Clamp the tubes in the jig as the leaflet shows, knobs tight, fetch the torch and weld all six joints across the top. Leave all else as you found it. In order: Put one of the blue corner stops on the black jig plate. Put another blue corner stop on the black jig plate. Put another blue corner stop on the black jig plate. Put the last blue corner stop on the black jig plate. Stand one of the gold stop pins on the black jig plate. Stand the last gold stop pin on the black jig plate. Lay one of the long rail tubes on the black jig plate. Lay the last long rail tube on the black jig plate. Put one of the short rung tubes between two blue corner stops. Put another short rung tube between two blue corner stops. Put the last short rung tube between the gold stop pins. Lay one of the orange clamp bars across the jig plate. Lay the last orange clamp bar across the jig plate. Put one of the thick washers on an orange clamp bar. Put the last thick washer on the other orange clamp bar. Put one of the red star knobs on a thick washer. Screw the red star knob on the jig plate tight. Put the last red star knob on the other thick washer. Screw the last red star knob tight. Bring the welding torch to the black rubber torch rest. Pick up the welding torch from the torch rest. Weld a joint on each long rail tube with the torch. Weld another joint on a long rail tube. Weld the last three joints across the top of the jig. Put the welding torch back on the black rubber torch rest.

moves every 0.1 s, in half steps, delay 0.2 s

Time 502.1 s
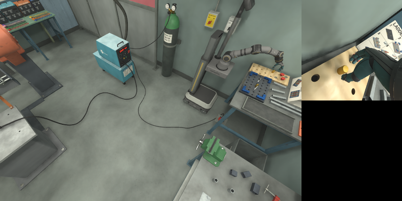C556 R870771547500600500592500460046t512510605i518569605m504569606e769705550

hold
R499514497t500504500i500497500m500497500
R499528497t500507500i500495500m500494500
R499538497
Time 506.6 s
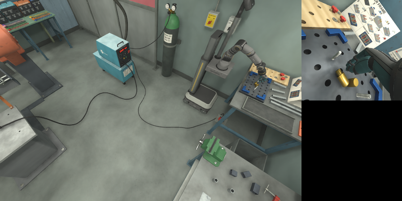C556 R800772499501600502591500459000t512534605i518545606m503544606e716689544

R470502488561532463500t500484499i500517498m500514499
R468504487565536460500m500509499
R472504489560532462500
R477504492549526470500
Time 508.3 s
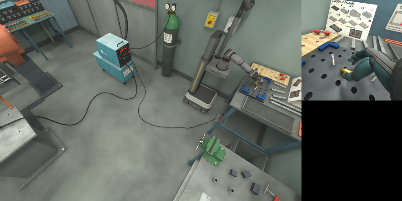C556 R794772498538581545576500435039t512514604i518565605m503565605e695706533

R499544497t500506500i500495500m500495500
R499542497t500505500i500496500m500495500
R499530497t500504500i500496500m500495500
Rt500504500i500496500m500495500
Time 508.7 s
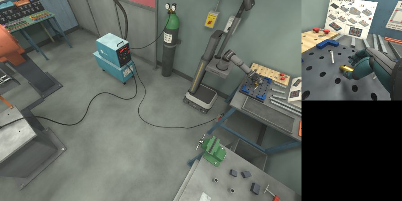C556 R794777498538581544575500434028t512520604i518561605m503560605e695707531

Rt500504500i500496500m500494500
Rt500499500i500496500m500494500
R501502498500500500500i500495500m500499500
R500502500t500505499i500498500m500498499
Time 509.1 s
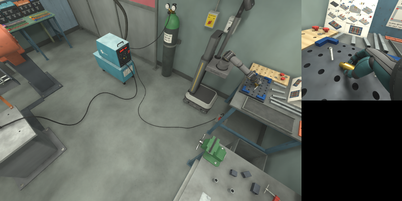C556 R794779498539581544575500434021t513522605i518556605m503556606e695709530

Rt501514497i499496499m500498499
R500498500t502520494i499493497m500495498
R504486502i499491497
R504470505499500502500i500489497m500493498
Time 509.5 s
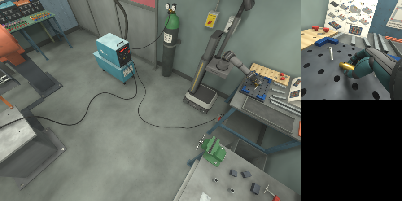C556 R794779498539581544575500434019t513523605i517555605m503555606e695709530

R508458507488500509500t500511497i500492498m500494498
R511454508476500519500
R518460510459500533500t500512497
R521470512448500545500t501514496i500491497m501493497
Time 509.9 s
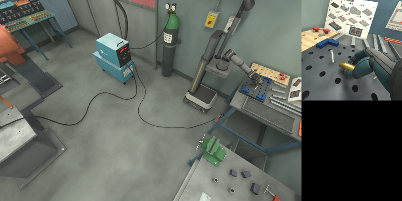C556 R795775498536584540575500434019t513524604i518556605m503555606e697704533

R521480512439500553500t501516495i499490497
R520486513437500557500
R519488511436498554500t501517495i499490497e639436626
R519488511440498551500e608464602
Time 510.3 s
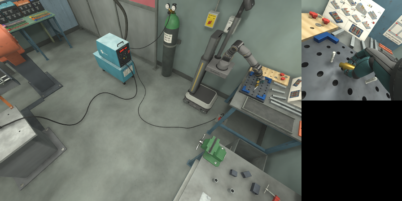C556 R797772499511598514576501434018t513524604i517555605m503555606e716687549

R518490510439498549500e574484565
R519494508438500551500e553498529
R518498505434500550500
R521504503433500552500
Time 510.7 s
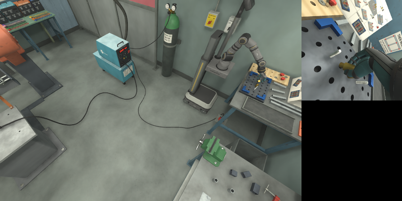C556 R798772501487598487576502435018t513524604i518555605m504555606e729682560

R521506503431500551500
R521508503436500550500
R516508504445498543500
R513508505457498533500
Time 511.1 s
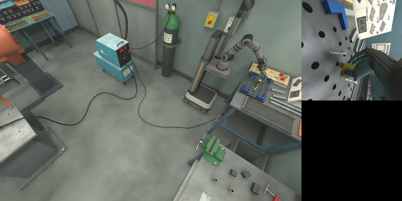C556 R800772500461581456576501435018t513524604i518555605m504555605e736684558

R507506504471498523500
R504504502483500514500
hold
hold
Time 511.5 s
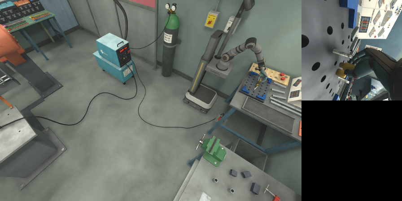C556 R802772500449560439576500435018t513524604i518555605m504555605e746689551

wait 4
R499498497
hold
hold
hold
R498500499
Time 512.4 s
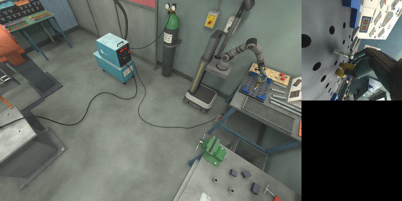C556 R802772500448559438576500435018t513524604i518555605m504555605e747690551

R498502499501500498500
R498506499505500496500
R496510498507500495500
R496512500508500493500
R496514500508500493500
R497514501507500495500
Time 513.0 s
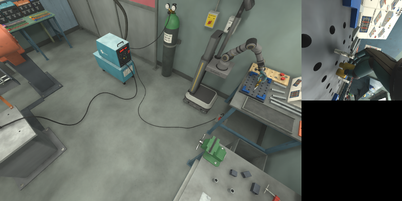C556 R801773500449561440576500435018t513524604i518555605m504555605e746690551

R500514500
R501516498
R501516498
R500516500
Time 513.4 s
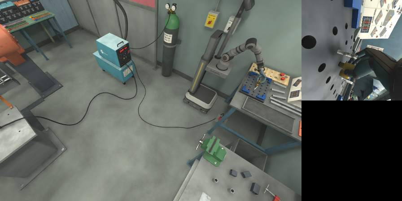C556 R801776501450564442576500435018t513524604i518555605m504555605e746690550

R500514500
R498514499
R498514499
R498510499
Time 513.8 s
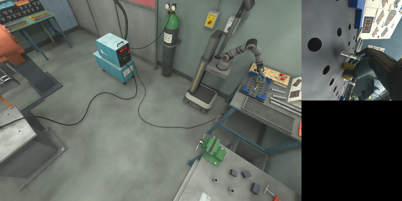C556 R801778501451565442576500435018t513524604i518555605m504555605e747691549

hold
hold
hold
R500502500t500508498i500495499m500496499
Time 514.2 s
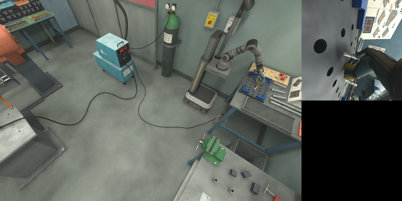C556 R801780501451565442576500435019t512523605i518556605m503555606e748691548

Rt501500500i501500500m500499500
R500500500t500499500i500501500m500501500
R500500500t500498500i500502500m500502500
R502498501t500498500i499502500m500502500
R504494502t500497500i500503500m500503500
R511480513t500493500i500507500m500507499
R520462518500496500500i500505500m500506499
R533444511508478502500
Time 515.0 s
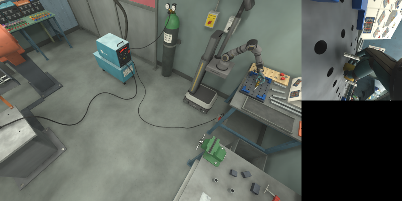C556 R802779501451565442576500435027t512520605i518560605m503560606e748691549

R543432492517454507500i500501500
R552432471526432510500t501499500
R558434461533416511500
R561440456533412511500e447488496
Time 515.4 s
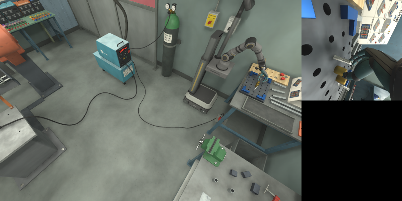C556 R807772502457567439584505446036t512515605i518563605m503564605e745688552

R560444457530414507500e452502462
R551452462523430504500
R540462469516446500500
R523476478510468499500
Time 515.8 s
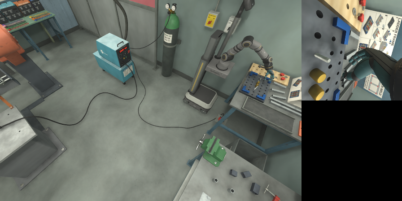C556 R816764496479576438598518489036t513515605i518563605m503564605e737686553

R511486488505482498500
hold
R501498498
hold
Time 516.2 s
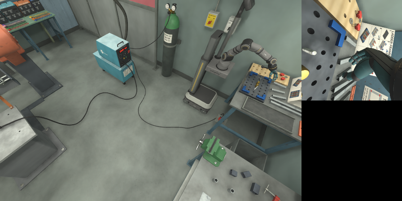C556 R820760493491579440598517508036t513515605i518563605m503564605e732688545

hold
hold
B505495500
B513486500
B522475500
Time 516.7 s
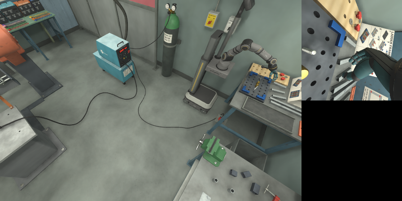C556 R821759493492579440598517509036t513515605i518563605m503564605e732688544

B530465500
B537458499
B541453499
B544450499
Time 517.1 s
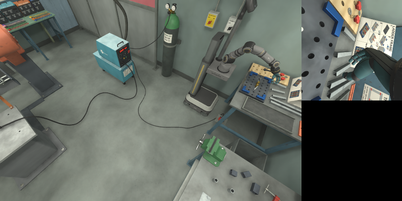C556 R821759479492579440598517509036t513515605i518563605m503564605e732688533

B544449500
B542452500
B538457500
B532464499
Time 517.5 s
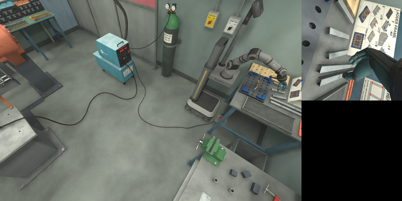C556 R823760448492579440598517509036t513515605i518563605m503564605e734688501

B524472500
B515483500
hold
hold
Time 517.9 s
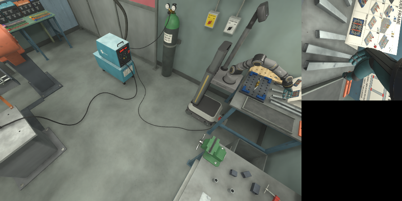C556 R823760433491579440598517509036t513515605i518563605m503564605e734688487

hold
hold
hold
hold
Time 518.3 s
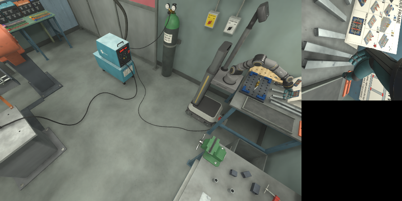C556 R823760433491579440598517508036t513515605i518563605m503564605e735688485

R509510496504488502500
R521522491510476503500
R539538483518456505500
R554550477523440508500
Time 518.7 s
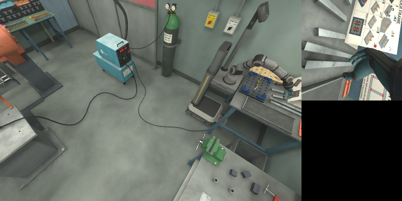C556 R824761432493580440598518513036t513515605i518563605m503564605e734690482

R565560472527426508500
R572566469527420508500
R568568471527424508500
R559564475524432506500
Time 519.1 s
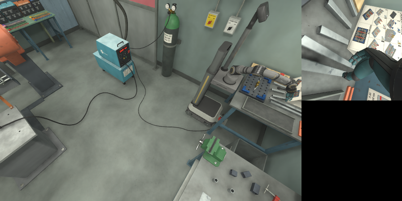C556 R834769429508587452586518547036t513515605i518563605m503564605e736710462

R546554482519446506500
R533538486514460503500
R520524493508476502500
hold
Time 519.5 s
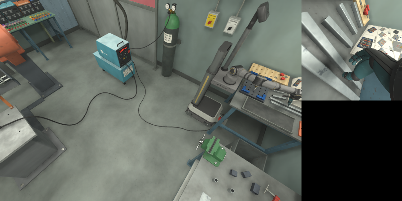C556 R843778426518593467566513574036t513515605i518563605m503564605e750729457

hold
hold
R499498497500500500500
hold
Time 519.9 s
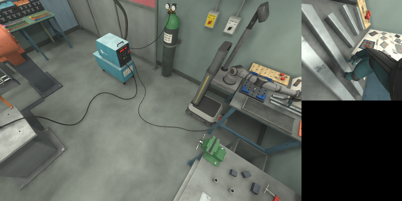C556 R844779426520593470562512578036t513515605i518563605m503564605e754732458

hold
hold
R499514502t500503500i500497500m500498500
R499528502t500505500i500495500m500495500
R497536501t500505500i500495500
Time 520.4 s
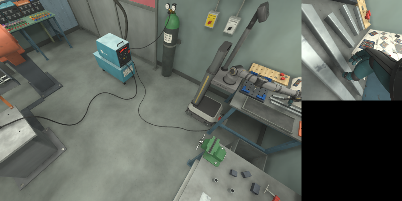C556 R844779425520593470562512578036t513515605i518563605m503564605e754732458

R498534499t500505500i500494500m500495500
R500524500t500504500i500494500m500495500
R500512500t500504500i500496500m500495500
Rt500504500i500500499m500495500
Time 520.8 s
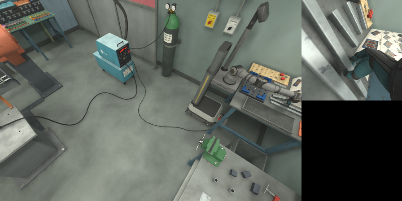C556 R844785426520593470562512578024t513521605i518557606m503558605e753734457

Rt500505499i500495499m500499500
Rt501517495i500487496m500496498
R498498499t503528489i499479493m501492496
R498484499t503531486i499478491m501490495
R498466499i499477491m501489496
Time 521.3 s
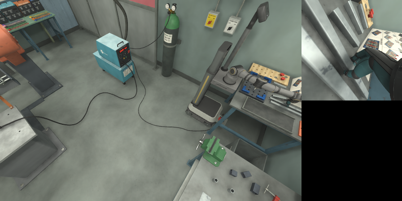C556 R844785426520593470562512578020t513523604i518555605m503556605e753734457

R499440502500502500500
R496420511500508500500
R481422535500526500500t504531486i492481492m499488495e445438497
R466440561500546500500e410414498
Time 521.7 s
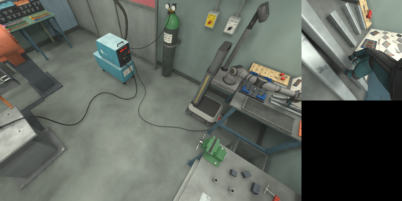C556 R844779426519593470562512577019t511522604i526551605m505556605e753731457

R450460587500564500500t510532486e391384516
R438476610500580500500e401352553
R429488625501590498500
R424494634503596499500t508532486i494480491
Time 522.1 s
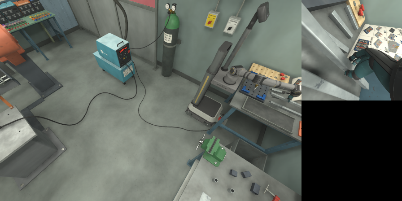C556 R838770436510593464582513556019t512523604i522553605m503556605e739715459

R421498637503598499500
R420498634504600500500
R420494630503600499500i501479492m501492497
R424490627501602498500t499531486m501495498
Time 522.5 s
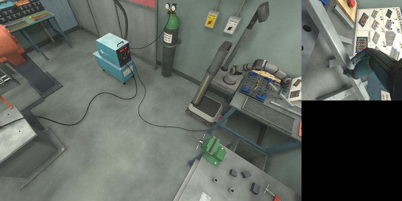C556 R826770457491593464599513509017t519523604i513554605m503552604e736688485

R429486616499596497500t494529487i504478491
R437486602498586499500
R450488582500570500500t492528488i504476490m501494498
R463492564500552500500
